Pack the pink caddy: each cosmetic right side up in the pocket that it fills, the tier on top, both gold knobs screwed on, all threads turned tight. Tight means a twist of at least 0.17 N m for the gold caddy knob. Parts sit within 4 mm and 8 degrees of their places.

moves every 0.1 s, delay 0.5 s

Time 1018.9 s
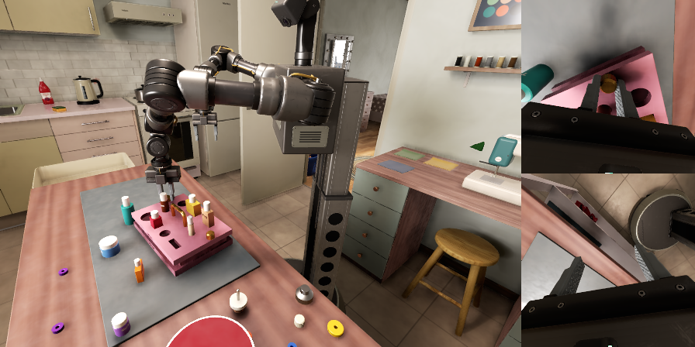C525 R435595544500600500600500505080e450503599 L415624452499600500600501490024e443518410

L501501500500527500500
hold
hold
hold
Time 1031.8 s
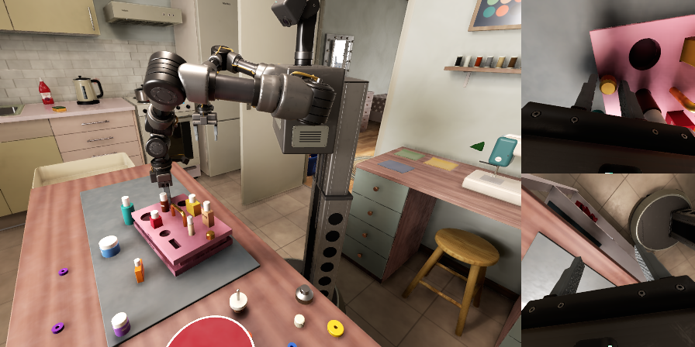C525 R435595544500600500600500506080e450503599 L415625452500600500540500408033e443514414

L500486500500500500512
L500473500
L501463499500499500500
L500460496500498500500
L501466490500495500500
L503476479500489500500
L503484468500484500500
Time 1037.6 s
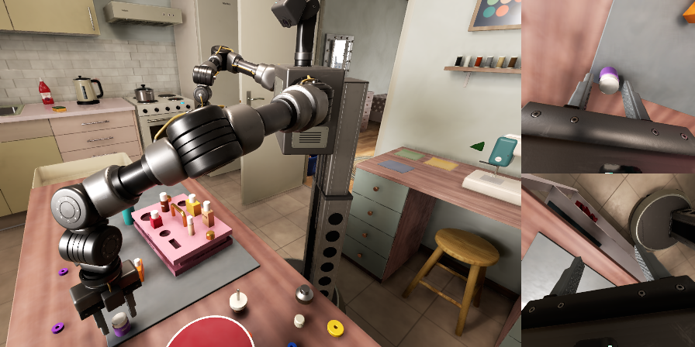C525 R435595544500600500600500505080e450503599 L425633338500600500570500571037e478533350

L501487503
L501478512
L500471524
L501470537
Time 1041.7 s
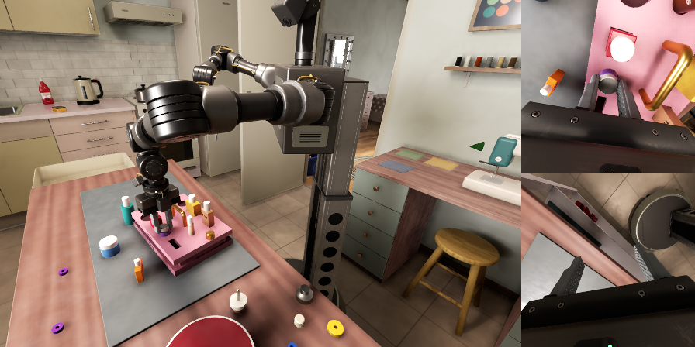C525 R435595544500600500600500505080e450503599 L428622404500600500570500572032e463524364

L501489500
L496479499500499500526
L489468498500497500500
L475467497500493500500
L459475495500489500500
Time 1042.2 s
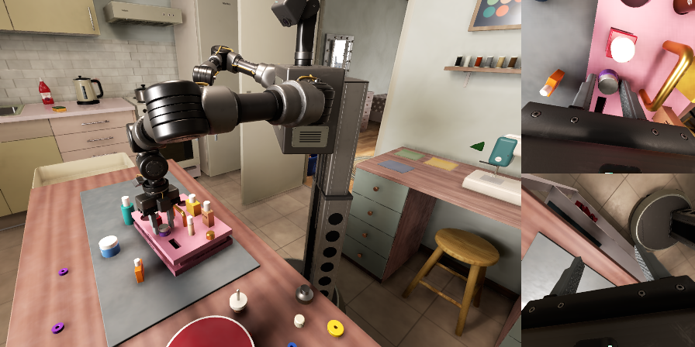C525 R435595544500600500600500505080e450503599 L428622404500600500570500572038e463524364

L447489493500486500500
L442503492500484500500e475504535
L443515492500485500500
L446524492499486501500
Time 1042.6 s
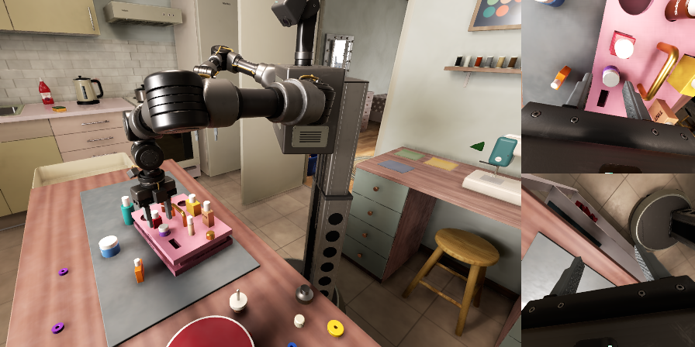C525 R435595544500600500600500505080e450503599 L425612404500600500568500574055e464520364

L454531493499488501500
L466535495499491501500
L479532496499494501500
L490524498
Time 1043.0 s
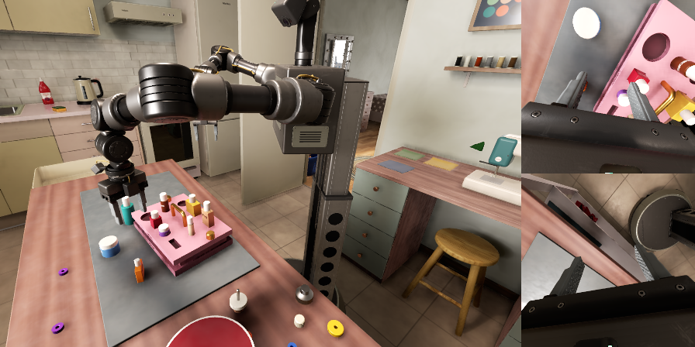C525 R435595544500600500600500505080e450503599 L405609401500600500552499585064e457518374

L497514498
L500507499500500500500
hold
L500501501500500500500
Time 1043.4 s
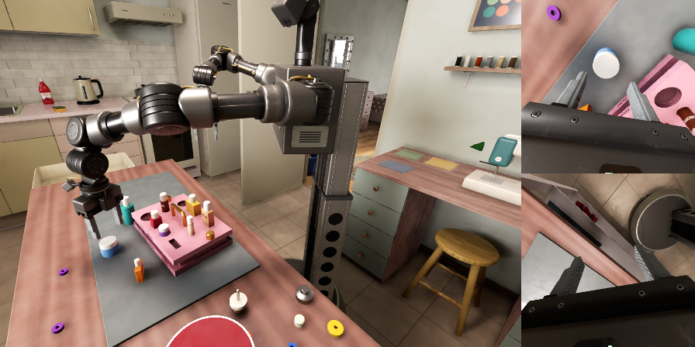C525 R435595544500600500600500505080e450503599 L388621399500600500538500592064e447529393

hold
hold
L500501499
L499504500
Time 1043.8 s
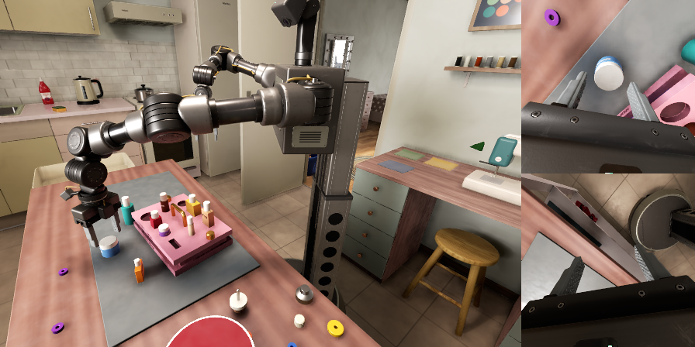C525 R435595544500600500600500506080e450503599 L387626398500600500537500593064e445535399

L499509500
L500512501
L500512500
L500510500
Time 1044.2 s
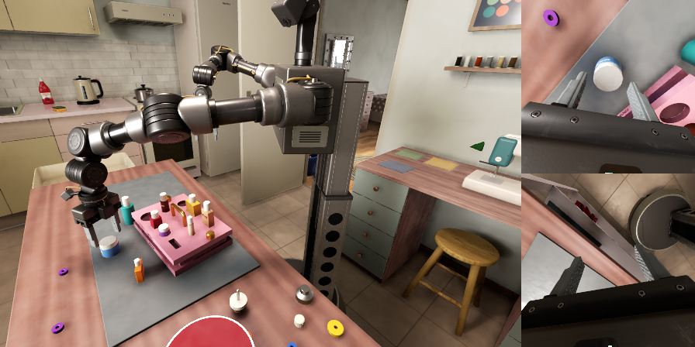C525 R435595544500600500600500505080e450503599 L386626399500600500537500593064e445535399

L500507500
hold
L500500500
L500499500500500500480
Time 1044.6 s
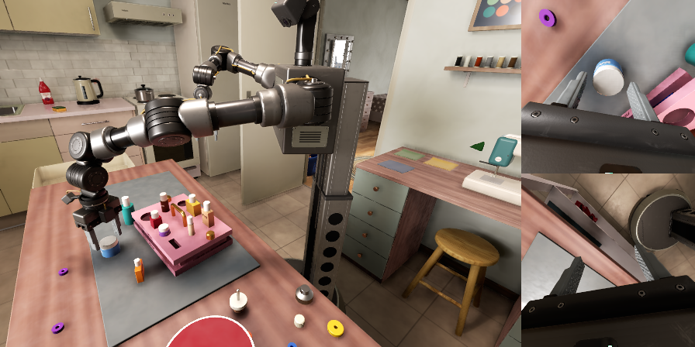C525 R435595544500600500600500505080e450503599 L386630399500600500537500593064e445538401

hold
hold
hold
hold
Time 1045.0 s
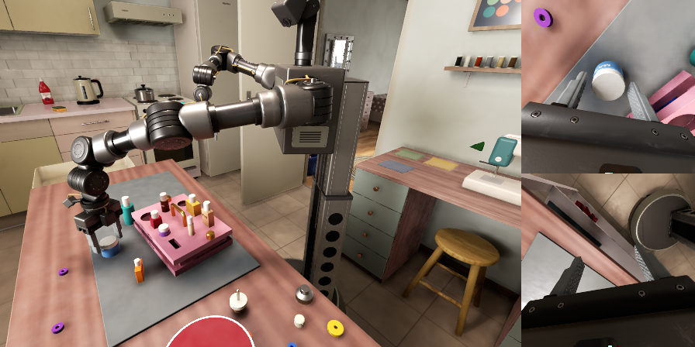C525 R435595544500600500600500505080e450503599 L386632399500600500537500593064e445540402

hold
L500499500500500500495
L501493500
L501485501
L505472507500497500500
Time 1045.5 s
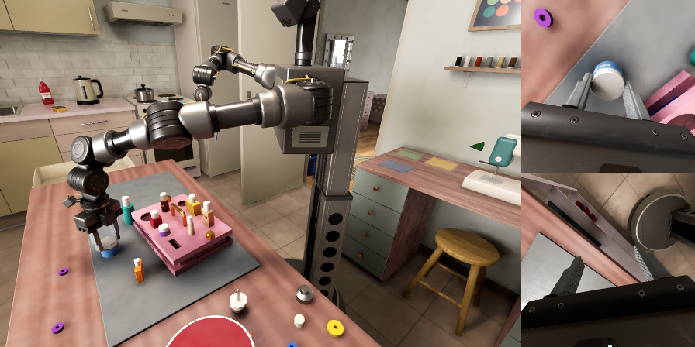C525 R435595544500600500600500505080e450503599 L386632399500600500537500593048e445540402

L512464515500494500500
L520460526500490500500
L527466535500488500500
L531475542500486500500e507475484
L532484545501484500500e504478494
L530496541501485499500e501487500
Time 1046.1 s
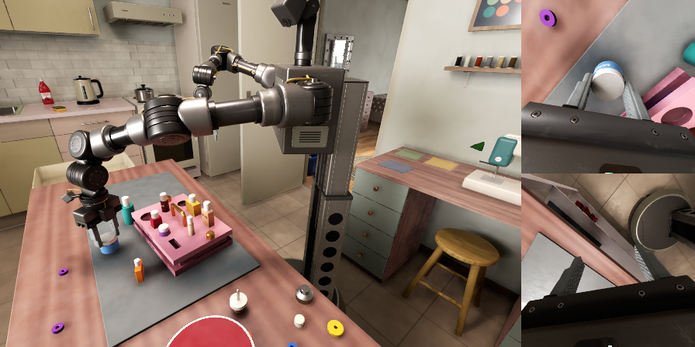C525 R435595544500600500600500505080e450503599 L387627400500600500536500593047e445536399

L526506533501488499500e499499504
L516510521500492499500e498504504
L508512510
L503508503
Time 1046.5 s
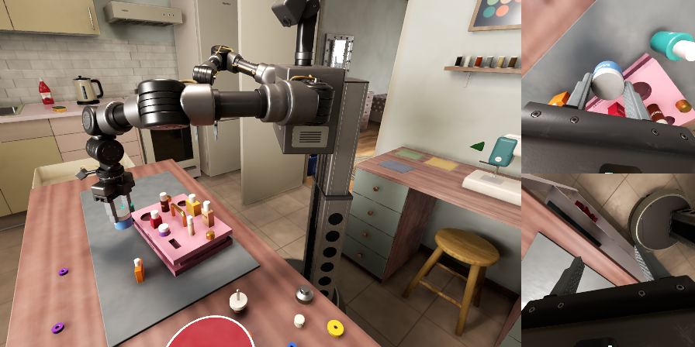C525 R436595544500600500600500505080e450503599 L396613412499600499521501598047e449524388

hold
hold
hold
L500501501
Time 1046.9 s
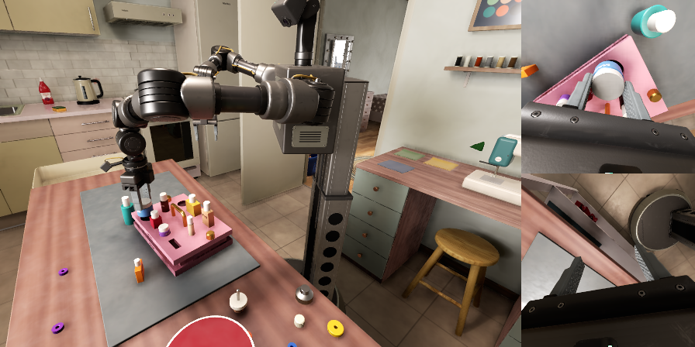C525 R435595544500600500600500505080e450503599 L406614425499600499504501600047e449521389

L499503501
L499506501
L500508500
L500508500
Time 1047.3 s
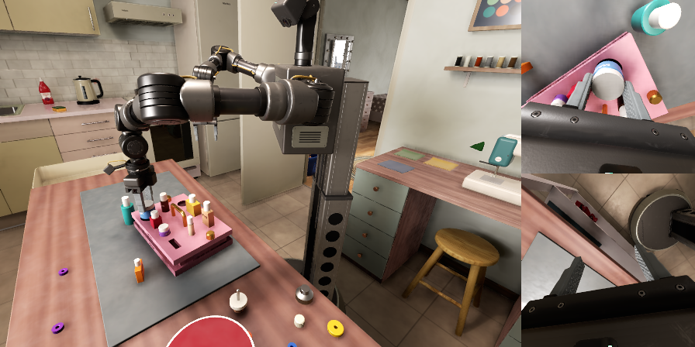C525 R435595544500600500600500506080e450503599 L407616426500600499503501600047e448523389

L500507500
L500506500
L500505500
L500503500
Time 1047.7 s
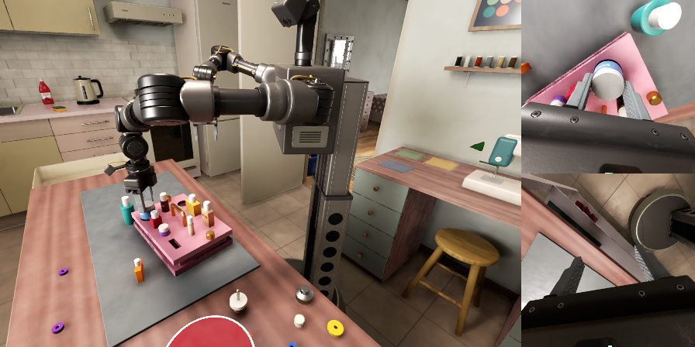C525 R435595544500600500600500505080e450503599 L406617427500600499503501600047e448523390

hold
hold
L501501500500500500510
hold
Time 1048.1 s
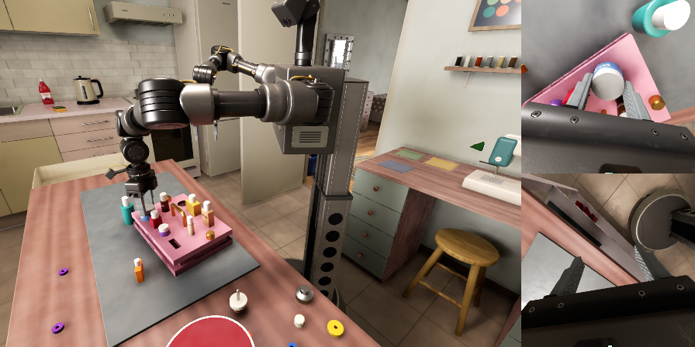C525 R435595544500600500600500505080e450503599 L406620426500600499503501600047e448526390

hold
hold
L500496500
L500490500
L501482496500500500473
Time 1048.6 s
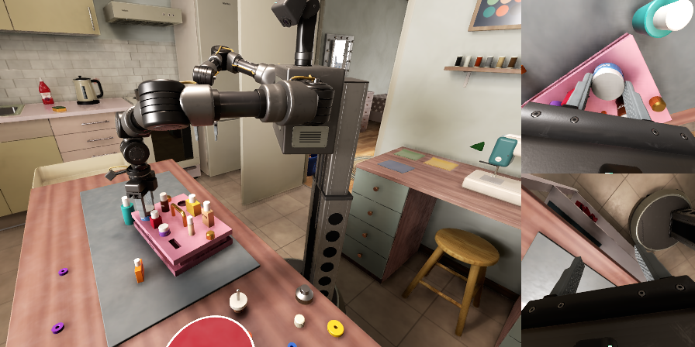C525 R435595544500600500600500505080e450503599 L407621427500600500503500600053e448526390

L503475489
L506473476
L510478462
L514486450
